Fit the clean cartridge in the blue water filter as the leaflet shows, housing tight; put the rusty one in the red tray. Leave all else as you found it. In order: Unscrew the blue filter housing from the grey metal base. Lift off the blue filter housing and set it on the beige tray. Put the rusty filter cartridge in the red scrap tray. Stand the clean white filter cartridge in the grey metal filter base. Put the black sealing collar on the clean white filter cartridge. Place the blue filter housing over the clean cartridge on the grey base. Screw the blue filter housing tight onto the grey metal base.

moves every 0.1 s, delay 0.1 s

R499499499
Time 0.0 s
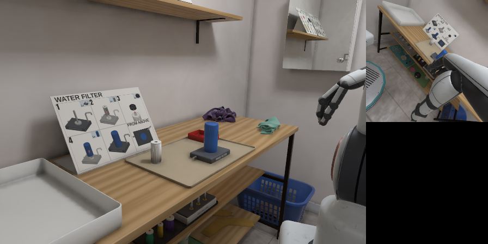C514 R630544439500600500407500537136t521485675i530648677m506649678r482650673l460647646e595454359

B499497500
B498490500
B496480500
B495470500
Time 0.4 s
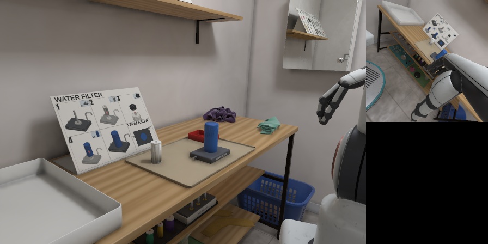C514 R631544441500600501407500537136t521485675i530648677m506649678r482650673l460647646e596454360

B493461500
B491453500
B489446500
B489441500
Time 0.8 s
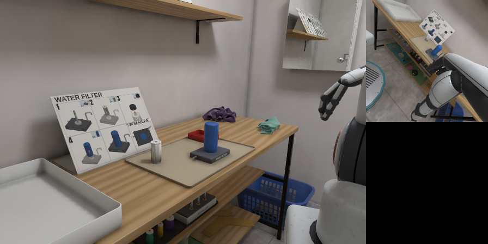C514 R641544457500600501407500537136t521485675i530648677m506649678r482650673l460647646e605454374

B488437500
B488435501
B488434501
B488435500
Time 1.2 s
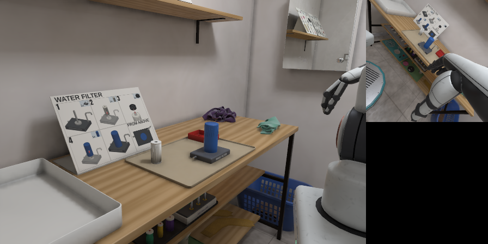C514 R656544481500600500407500537136t521485675i530648677m506649678r482650673l460647646e620454398

B488436500
B489441500
R498499499 B490445500
B491453500
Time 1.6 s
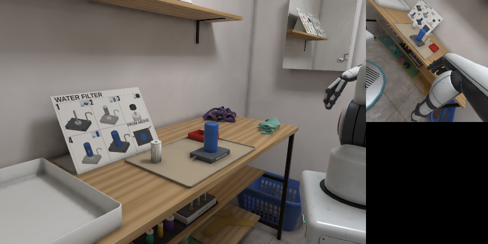C514 R671544505500600500407500537136t521485675i530648677m506649678r482650673l460647646e635454422

B492460500
B494469500
B496479500
B498489500
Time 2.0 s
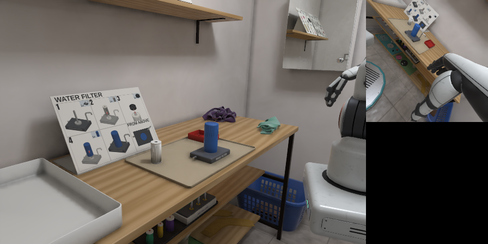C514 R680544519500600500407500537136t521485675i530648677m506649678r482650673l460647646e644454437

hold
hold
hold
hold
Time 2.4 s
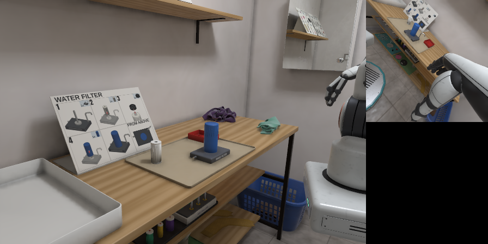C514 R680544520500600500407500537136t521485675i530648677m506649678r482650673l460647646e646454440

R499500500
R499503499e500504500
R499511499e500512500
R499519499e500519500
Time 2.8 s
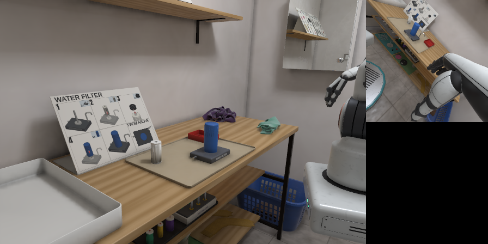C514 R680545520500600500407500537136t521485675i530648677m506649678r482650673l460647646e646454440

R499525499e501522501
R499525500e501521501
R499521500e500520500
R498520499e500520500
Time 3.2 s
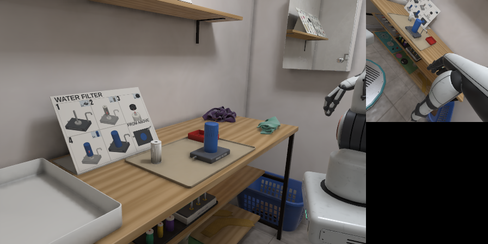C514 R680556520500600500407500537136t521485675i530648677m506649678r482650673l460647646e646463440

R498518499e499520499
R499519499e500521500
R499516499e499521499
R499510500e499517499
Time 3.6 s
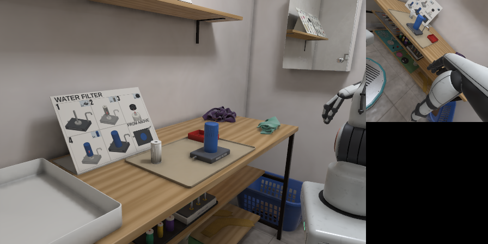C514 R680565520500600500407500537136t521485675i530648677m506649678r482650673l460647646e646472440

R499503500
hold
hold
hold
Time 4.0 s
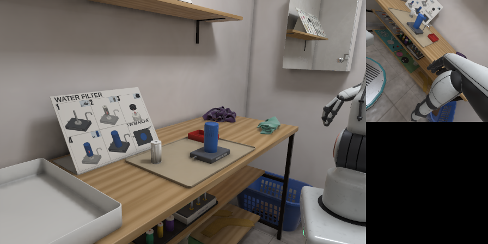C514 R680566520500600500407500537136t521485675i530648677m506649678r482650673l460647646e646476440

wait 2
Ri501500500r500491501l500499501
Ri502500500m502500500r500454496l502475509
Ri503500500m503500500r502415462l507431500
Rr503427433l510414462
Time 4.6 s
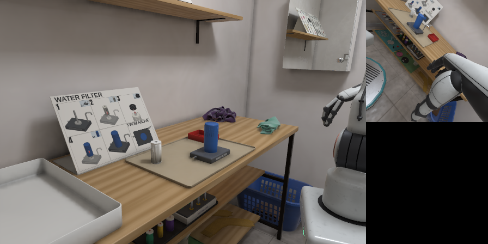C514 R680566520500600500407500537136t521485675i531648677m507649678r482614671l461628653e646476440

Rr503464432l506444435
Rl502483445
Rr501499488l501500479
Rr500500497l501500497
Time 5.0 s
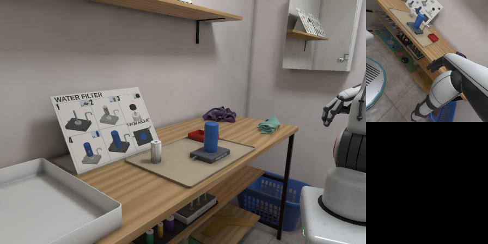C514 R680566520500600500407500537136t521484675i533648677m509649678r486557596l469555589e646476440

R493498499500505499500t500505501i501492501m500495500r500500498l501501496
R479494498499515498500t500510501i501487501m500489500
R467490497498524497500t500512501i500487500m500488500
R461487497498529496500t500513500i500489500m500488500
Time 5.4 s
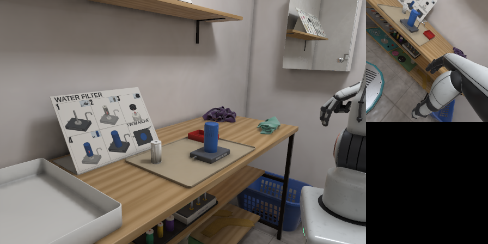C514 R675565520501600498414502550125t522492676i534637678m509641678r486557594l470556585e642474436

R458487497498532496500t500512500i500488500m500488500
R460488497499530496500t500512500i500495500m500488500
R463489498499527497500t500506500i500495500m500495500
R466490498499525498500t500505500i500497500m500495500
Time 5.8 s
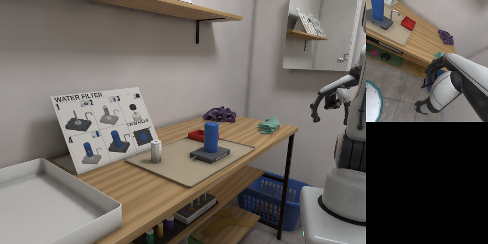C514 R658560519505600492445509583096t522508677i534625678m509625678r486557594l470556585e625471417

R468491498499524498500t500505500i500496500m500498500r500500499l500500499
R469491498499522499500t500501500i500499500r499500500l500499500
R470491499498521499500m500499500
R471492499498521499500r500500501
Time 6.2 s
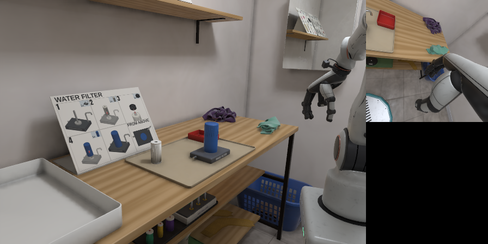C514 R645557518503599487477513597089t522512677i534622678m508623678r486557593l470555584e619472402

R469493498498521500500
R469492498498521500500
R469492499497522500500l500501500
R467492499497523501500
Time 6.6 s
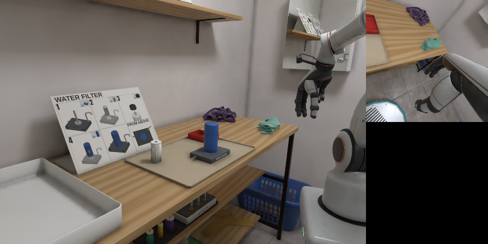C514 R631554517499598483510517598090t522511677i534622678m508622678r486557594l470555585e621474394

R465492499497524501500
R462492498497526501500
R456492498496529502500
R451493497496531503500
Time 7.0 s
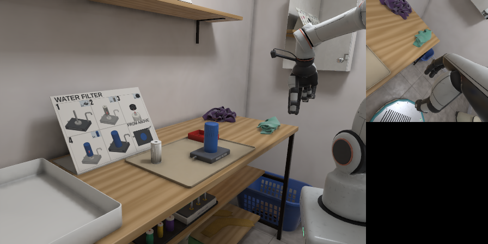C514 R615550516490598481546521586090t522511677i534622678m508622678r486557594l469556585e628474395

R449494497496530503500
R449494496496529504500
R448495496496528504500
R449497495496526504500
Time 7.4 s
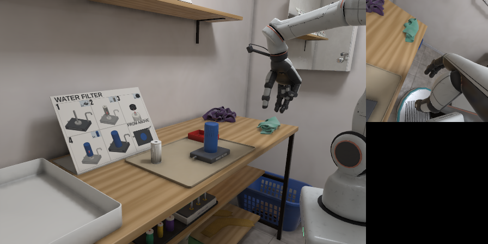C514 R593547515478596486579527556090t522511677i534622678m508622678r486557594l469556585e629471408

R448499495496523505500
R448500495497521505500
R449502495498519504500
R448503495498518504500
